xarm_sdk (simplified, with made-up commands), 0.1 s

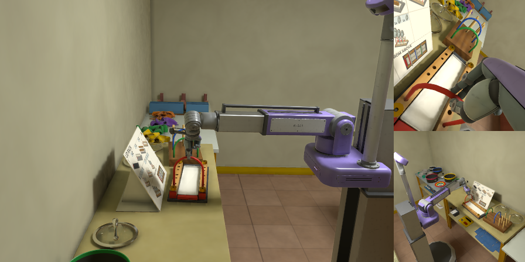R 708 10 1043, 0 -1 -100, -2 -100 1, 5, tips 15 37 121, 24 58 122, 7 58 122, -8 28 68, -16 30 59. Base. Camera 713 1623 1659, -2 -96 -29, -100 2 2
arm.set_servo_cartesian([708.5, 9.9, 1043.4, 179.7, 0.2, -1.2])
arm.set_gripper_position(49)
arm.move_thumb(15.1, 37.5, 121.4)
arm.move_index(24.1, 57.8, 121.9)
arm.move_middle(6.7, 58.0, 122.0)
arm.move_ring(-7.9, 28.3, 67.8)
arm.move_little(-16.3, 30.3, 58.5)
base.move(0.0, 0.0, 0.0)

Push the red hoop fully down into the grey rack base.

arm.set_servo_cartesian([708.1, 10.0, 1042.6, 179.6, 0.3, -1.1])
arm.set_gripper_position(38)
arm.move_thumb(15.1, 37.1, 121.7)
arm.move_index(23.6, 58.4, 122.0)
arm.move_middle(6.6, 58.2, 122.1)
arm.move_ring(-7.8, 28.4, 66.1)
arm.move_little(-16.2, 30.3, 57.1)
